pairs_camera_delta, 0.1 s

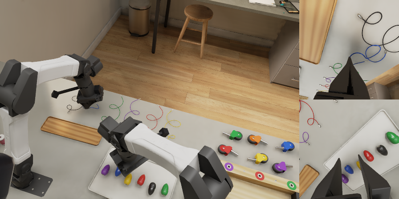R -31 197 841, 2 51 86, 59 69 -42, 43. L -278 34 1025, 13 66 74, 0 -75 66, 0. Camera 870, 7 -64 -76

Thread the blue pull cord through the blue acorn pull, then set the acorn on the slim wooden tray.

R: position x=-27 y=+7 z=+4 rotation rx=+0.9 ry=-4.9 rz=-12.4 | L: position x=-6 y=+24 z=+3 rotation rx=+0.1 ry=-1.7 rz=+4.7
